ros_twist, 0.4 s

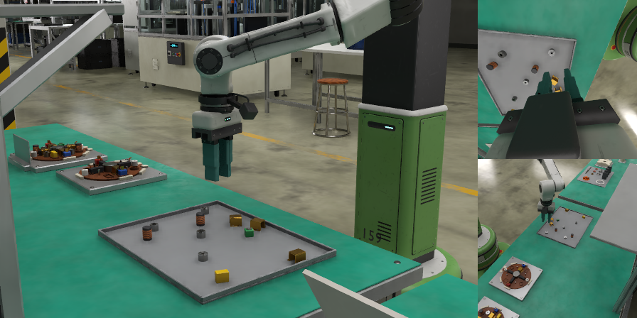R 594 86 92, 0 -1 -100, -97 -26 0, 27. Base. Camera 1264 1003 411, -60 -76 -25, -78 62 -1

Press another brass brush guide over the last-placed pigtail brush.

twist: {linear: {x: -0.022, y: 0.205, z: -0.042}, angular: {x: -0.01, y: -0.01, z: 0.15}}
gripper: {position: 0.027}
cmd_vel: {linear: {x: 0.000, y: 0.000}, angular: {z: 0.000}}
